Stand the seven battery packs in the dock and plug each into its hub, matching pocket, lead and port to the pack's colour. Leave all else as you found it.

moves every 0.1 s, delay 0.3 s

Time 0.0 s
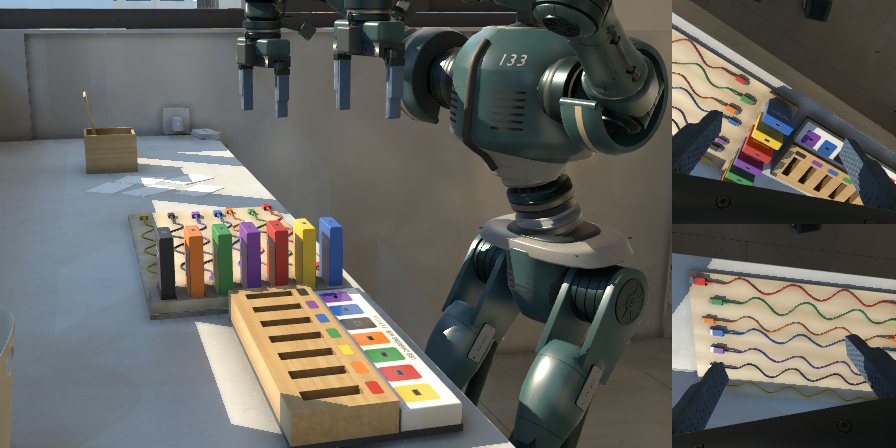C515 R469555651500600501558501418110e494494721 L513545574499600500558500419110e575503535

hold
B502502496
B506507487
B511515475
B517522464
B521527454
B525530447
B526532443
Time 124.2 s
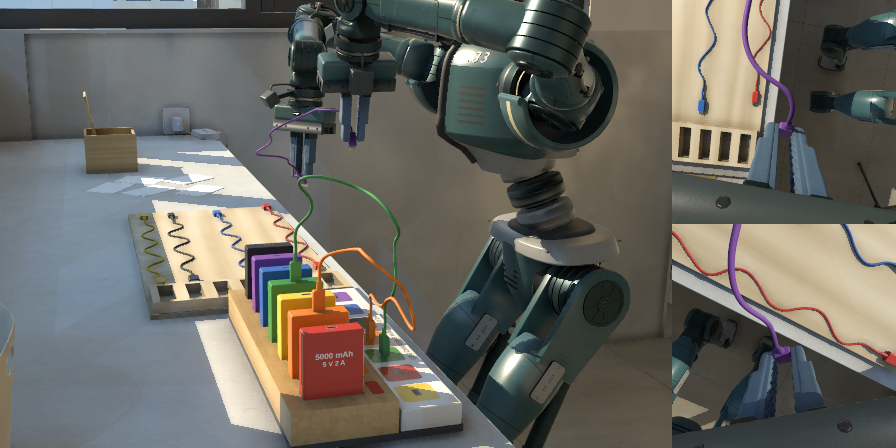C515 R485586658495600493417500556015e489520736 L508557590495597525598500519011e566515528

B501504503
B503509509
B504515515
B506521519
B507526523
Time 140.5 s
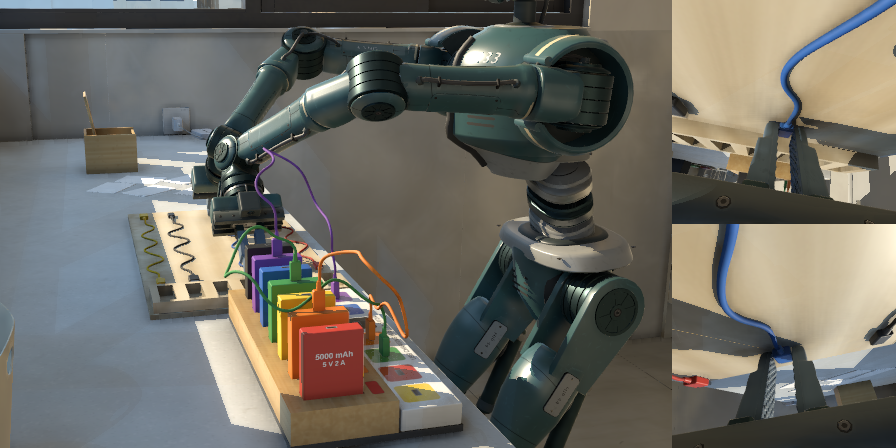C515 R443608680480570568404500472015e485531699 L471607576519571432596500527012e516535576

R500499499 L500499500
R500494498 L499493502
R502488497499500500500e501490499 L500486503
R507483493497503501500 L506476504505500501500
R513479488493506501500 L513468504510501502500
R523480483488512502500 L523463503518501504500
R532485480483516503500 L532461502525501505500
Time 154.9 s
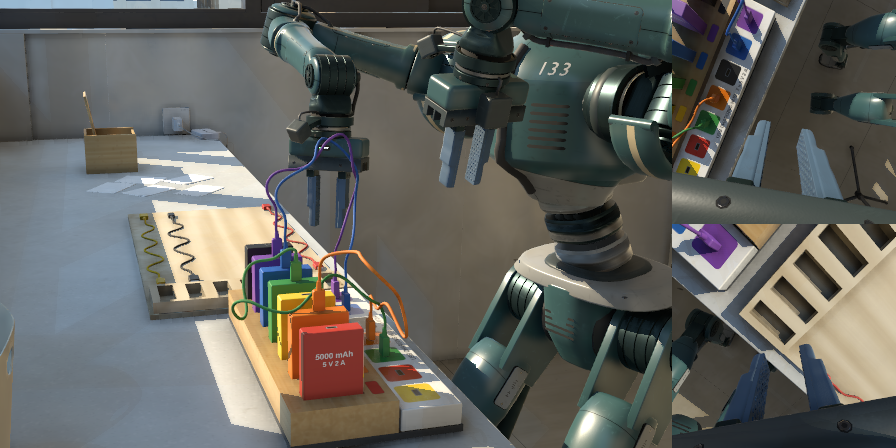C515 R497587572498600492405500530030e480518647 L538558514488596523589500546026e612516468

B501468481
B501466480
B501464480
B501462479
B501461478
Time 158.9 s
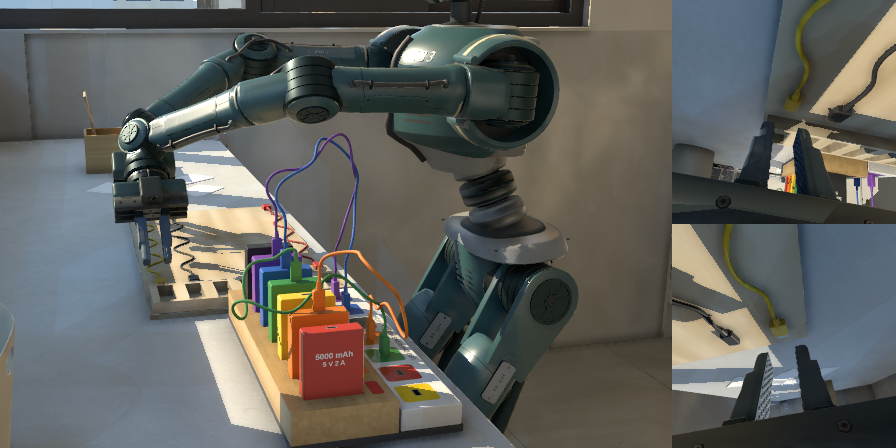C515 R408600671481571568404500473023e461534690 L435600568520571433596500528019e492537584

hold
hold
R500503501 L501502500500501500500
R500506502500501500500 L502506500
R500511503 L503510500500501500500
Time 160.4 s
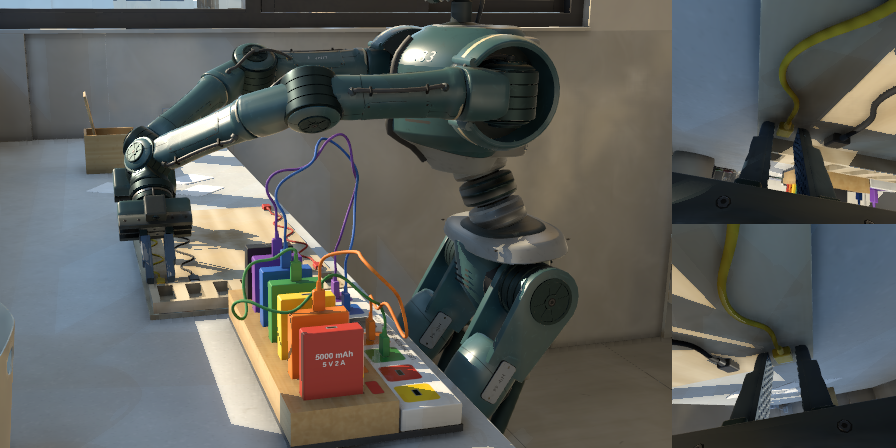C515 R408607672481571568404500473023e461539689 L436606568519571432596500526020e492541584

hold
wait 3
R501495499 L500496501
R502489497499501500500 L500490503
R507482495497503501500 L503480505503500501500
R514479494494506501500 L509473508507500501500
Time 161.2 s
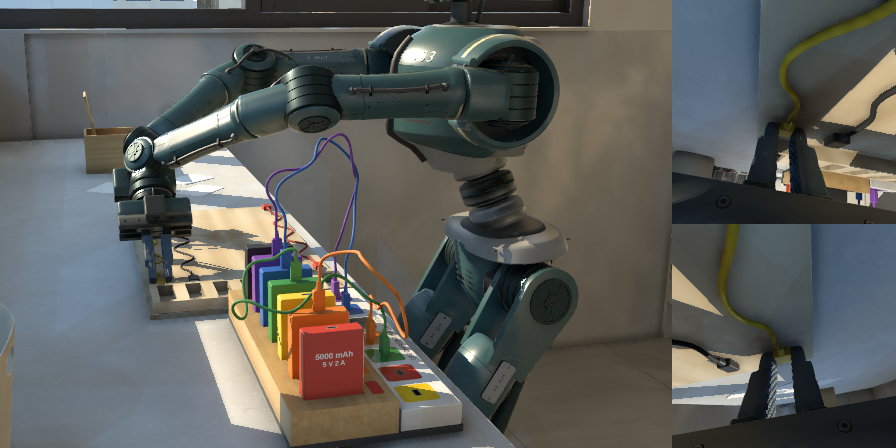C515 R408607672481571568404500473015e461539689 L436606568519571432596500526011e492541584

R526481492488510502500e497475521 L520468511513501503500
R537485492483515502500e497475532 L531467515519501504500
R544488492480519503500e498478539 L539465517523501505500
R546489491479520503500 L543465518525501505500
R546489491478520503500 L543465518526501505500
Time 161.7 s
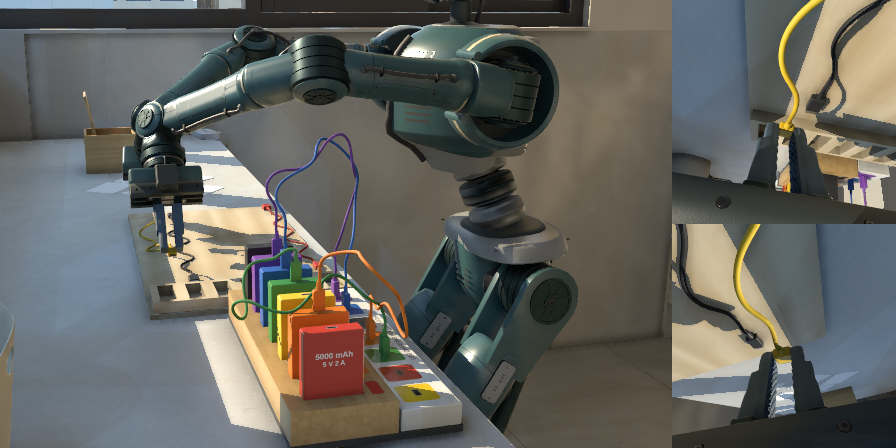C515 R416599669486578560401495484015e460530694 L441594572515580442597500525011e495529575

R546489491478520503500 L543464518526501504500e546484454
R546489491478521503500 L543463519526501505500
R545489491478521502500 L543463520526501505500
R543489490478520502500 L542464518526501504500
R541490491480518502500 L539466517524501504500
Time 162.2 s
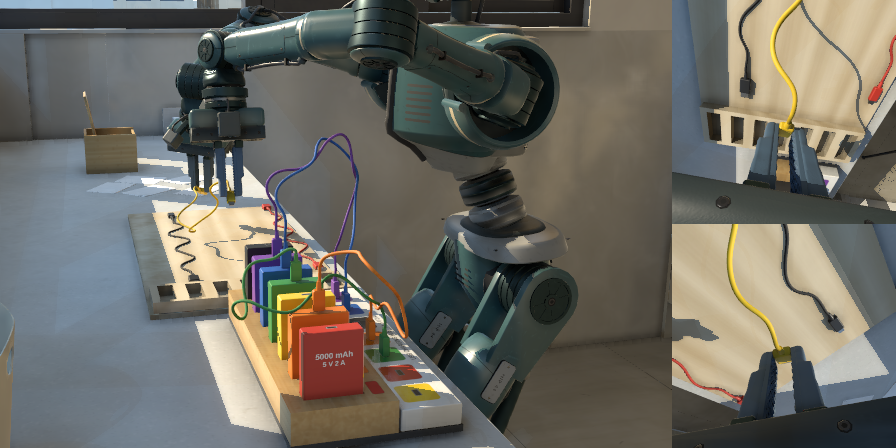C515 R442592664497597525404490526015e461520721 L466573583503599487598500522011e522514543

R531492493484514502500 L530474513519501503500
R520495495489509501500 L520483509513501502500
R509498497495505500500 L509492505
R503500499 L503497502
R500500500500500500500
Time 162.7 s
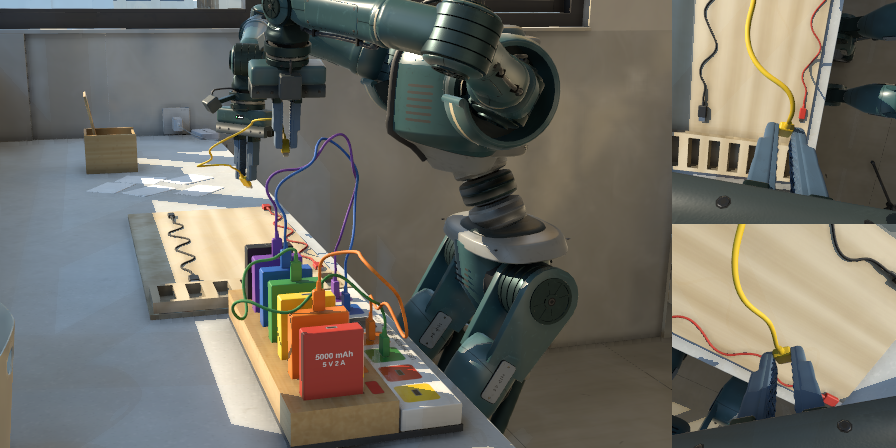C515 R460587660495600495415499553015e465520736 L483559591495597522598501520011e540516532

hold
hold
hold
hold
R500500501
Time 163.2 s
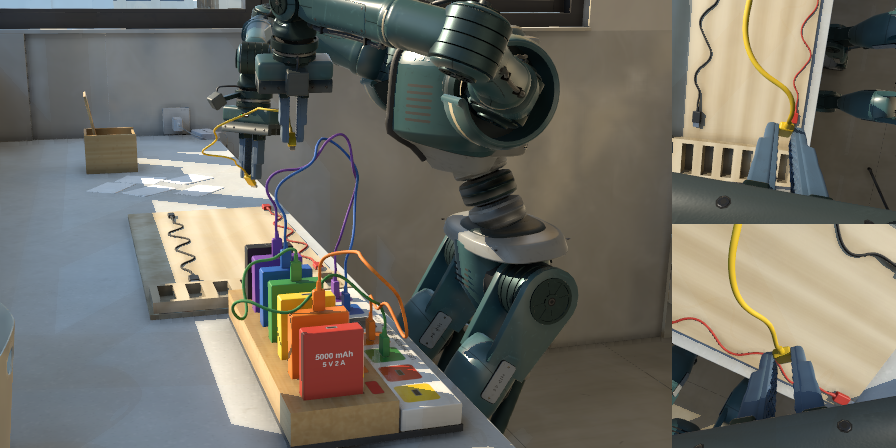C515 R461587660495600493417500555015e466520738 L484557592495597525598500519011e543517530

L500500500501500500500
hold
hold
hold
hold
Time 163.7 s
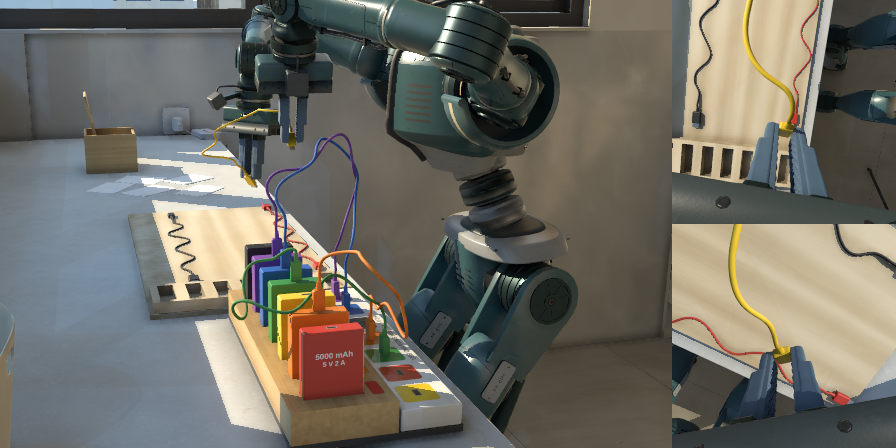C515 R461587660495600493417500555015e466520738 L484558592495597526598500519011e543517530

B500501500
B500503501
B500506502
B500509503
B500512504
B500514505
B500516506
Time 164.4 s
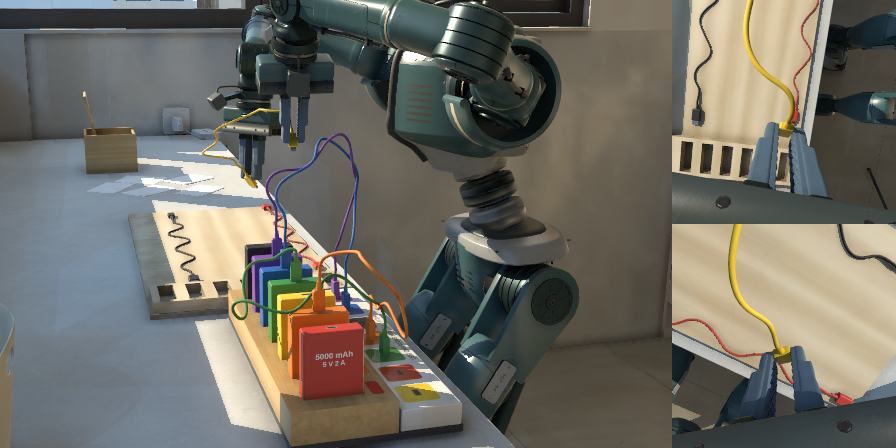C515 R462587657495600493416500555015e466520735 L485558590495597526598500520011e544517528

B500519506
B500521507
B499523508
B499525509
R500500500 L500500500 B500528509
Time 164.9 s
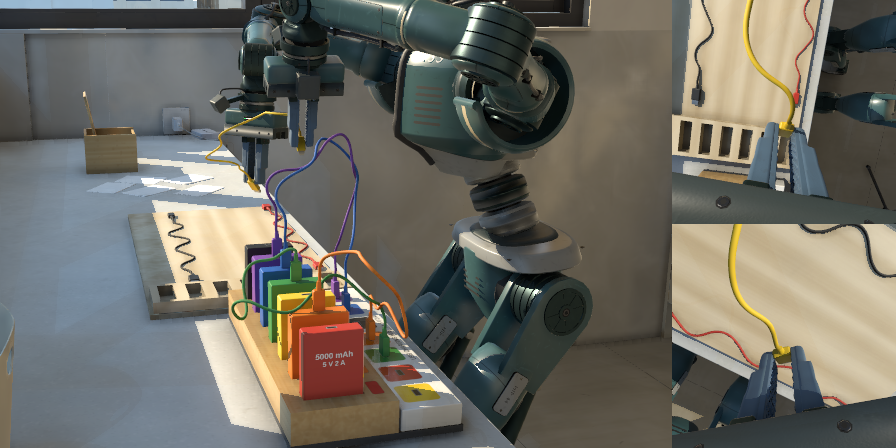C515 R464587648496600493415500553015e467520727 L489558581494597525598500522011e548517521

B500530509
B500531510
B499532511
B499534512
B499536512
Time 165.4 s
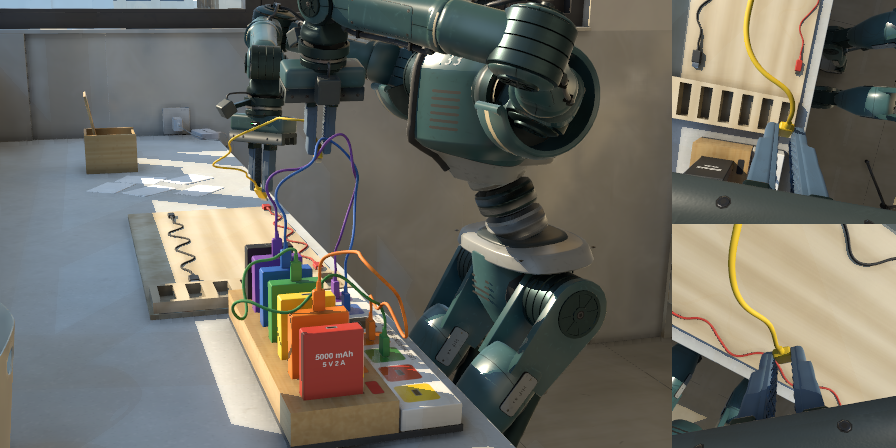C515 R469587631496600493414500550015e469520711 L496558564494597525597500525011e557517507

B500537513
B500538513
B499539513
B499540513
B499540514
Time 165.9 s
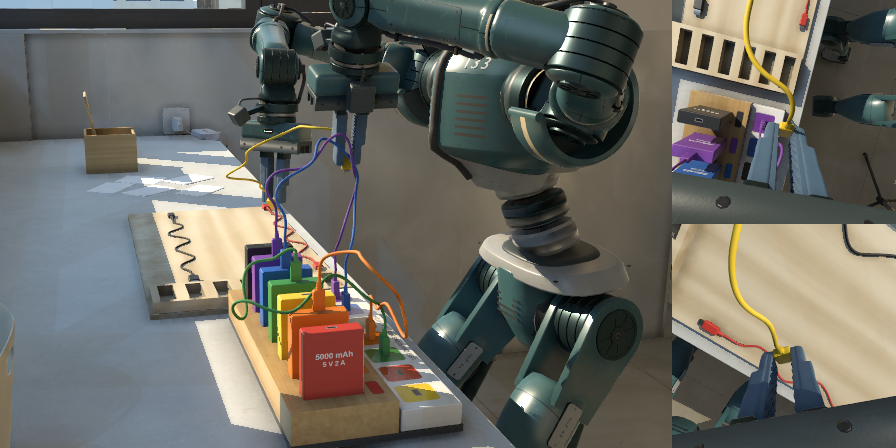C515 R477587606496600493411500546015e473520684 L507558541492597525595500530011e572517486

B500540514
B500541514
B499541513
B499541513
B499541514
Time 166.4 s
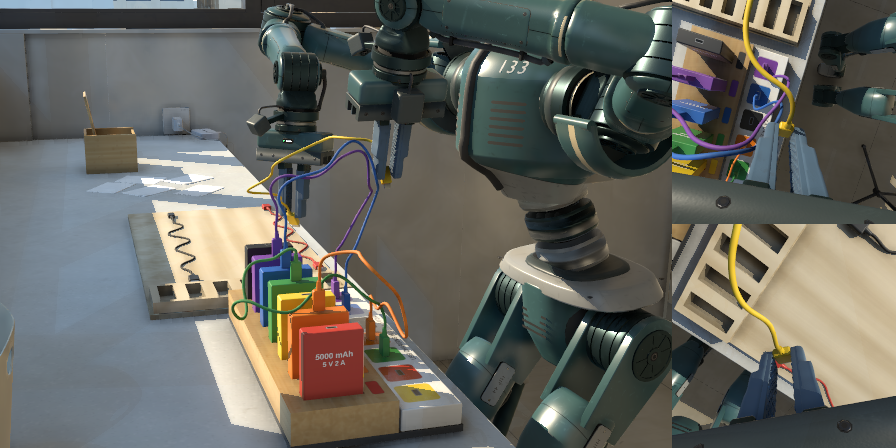C515 R486587584496600492409500542015e478520664 L519558520491597525594500534011e584517470

B500540514
B499539513
B499538513
B499538513
B500537513
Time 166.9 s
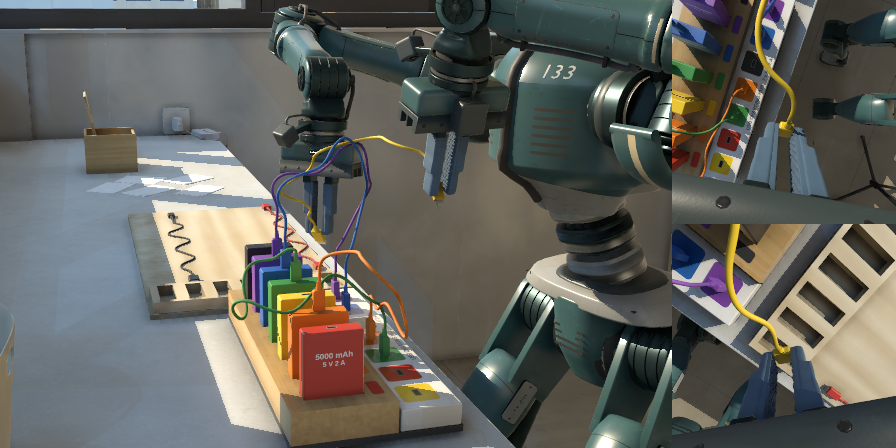C515 R497587557497600492407500537015e486520635 L534558495490596524592500539011e604517447

B500536512
B500535511
B499533511
B499531511
B500529510
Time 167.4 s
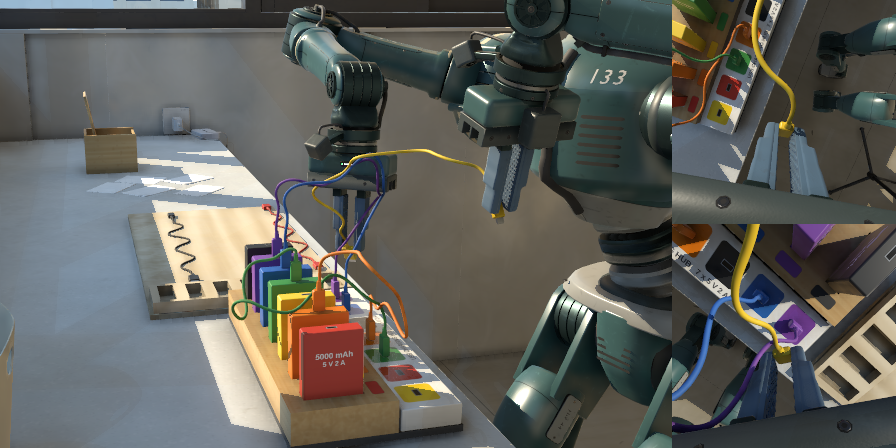C515 R508587536497600492405500532015e493520612 L547558476489597524590500544011e620517431

B500528509
B500525508
B499523508
B500521507
B500519506
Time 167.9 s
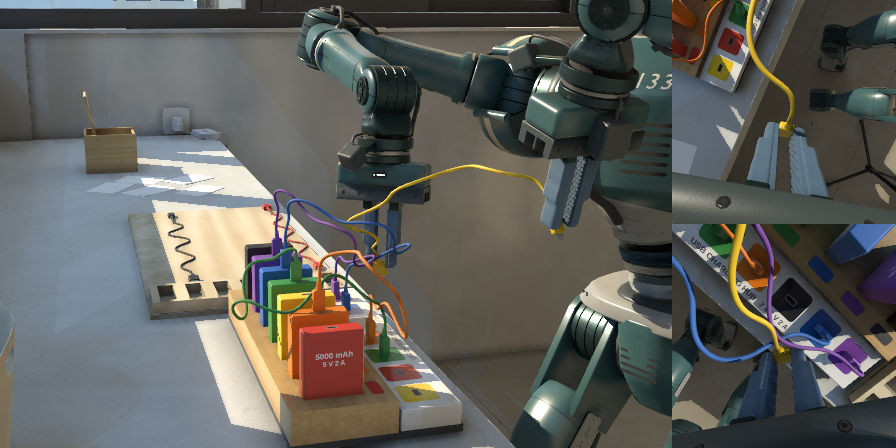C515 R517587519498600492404500529015e499520595 L559558460488596523588500547011e633517418

B500517506
B500514505
B500511504
B500509503
B500507502
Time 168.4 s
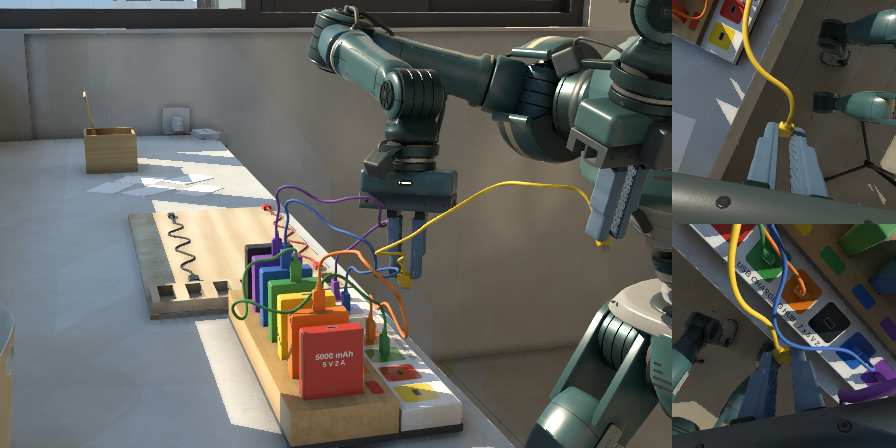C515 R523587510498600492404500527015e503520586 L566558452487596523587500549011e640517412

hold
hold
hold
R501500494498504502500 L491501503502501501500
R504501486496508504500 L480503507504502502500
